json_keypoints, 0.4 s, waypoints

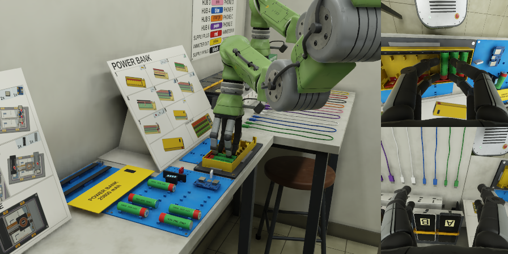R 327 -514 144, 0 0 -100, 0 100 0, 126, tips 18 -74 147, 18 74 147, -18 74 147, -18 -75 146. L 341 -134 35, 2 21 -98, 9 97 21, 19, tips 19 18 147, 18 -17 147, -18 -17 146, -18 17 147. Base. Camera 127 829 420, 29 -90 -31, -95 -31 3
{"right": {"points": [327.5, -514.2, 263.9, 327.1, -587.5, 144.1, 327.8, -441.4, 143.7], "thumb": [18.4, -74.1, 146.6], "index": [18.4, 73.8, 146.7], "middle": [-18.4, 73.8, 146.7], "ring": [-18.4, -74.7, 146.2]}, "left": {"points": [338.9, -158.8, 152.6, 342.9, -115.0, 39.3, 339.3, -152.8, 31.2], "thumb": [18.6, 17.6, 146.7], "index": [18.4, -17.2, 146.7], "middle": [-18.4, -16.7, 146.2], "ring": [-18.4, 17.0, 146.5]}, "base": [0.0, 0.0, 0.000]}

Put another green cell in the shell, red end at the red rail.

{"right": {"points": [327.5, -514.0, 264.0, 327.2, -587.4, 144.2, 327.9, -441.3, 143.7], "thumb": [18.4, -73.8, 146.7], "index": [18.4, 73.6, 146.7], "middle": [-18.4, 73.6, 146.7], "ring": [-18.4, -74.3, 146.3]}, "left": {"points": [339.3, -143.7, 169.4, 346.2, -100.2, 55.9, 336.3, -140.0, 47.7], "thumb": [18.6, 19.7, 146.7], "index": [18.4, -19.3, 146.7], "middle": [-18.4, -19.7, 146.2], "ring": [-18.4, 19.1, 146.5]}, "base": [-0.1, 0.0, 0.000]}
